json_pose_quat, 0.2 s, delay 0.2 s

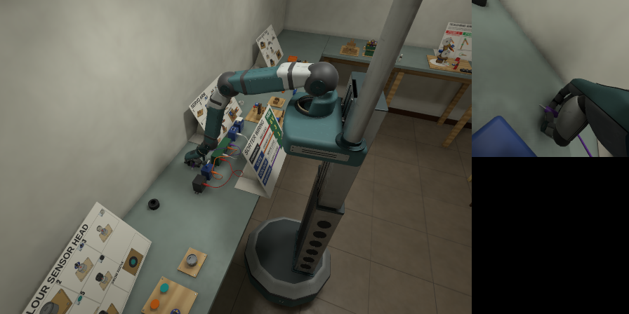R 615 -53 -2, 1 -8 -100, 100 -1 2, 0, tips 17 36 105, 19 55 107, 7 45 63. Base. Camera 119 848 1043, 19 -69 -70, -96 -27 0
{"arm": {"position": [0.615, -0.053, -0.002], "rotation": [0.034, 0.710, 0.703, -0.024], "gripper": 0.000, "thumb": [0.017, 0.036, 0.105], "index": [0.019, 0.055, 0.107], "middle": [0.007, 0.045, 0.063]}, "base": [0.000, 0.000, 0.000]}

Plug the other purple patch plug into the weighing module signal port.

{"arm": {"position": [0.621, -0.055, -0.003], "rotation": [0.067, 0.662, 0.744, -0.057], "thumb": [0.022, 0.054, 0.095], "index": [0.024, 0.036, 0.092]}}
